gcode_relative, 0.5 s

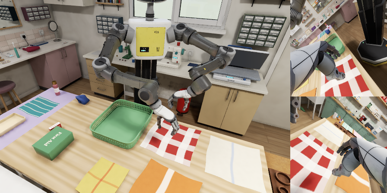R 749 5 1027, 2 2 -100, 55 84 2, 61, tips 12 13 134, 25 90 135, 7 89 135, -11 90 131. L 570 122 1027, -2 -2 -100, 55 83 -3, 61, tips 12 -12 134, 25 -90 135, 7 -89 135, -11 -90 131. Base. Camera 1380 -205 1658, -83 12 -55, 13 99 2

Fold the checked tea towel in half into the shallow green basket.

T1 G91 G1 X9.7 Y0.0 Z-59.9 A0.0 B0.0 C-1.0 S61.1
T2 G91 G1 X9.3 Y4.4 Z-60.2 A-0.1 B0.1 C-0.7 S61.3
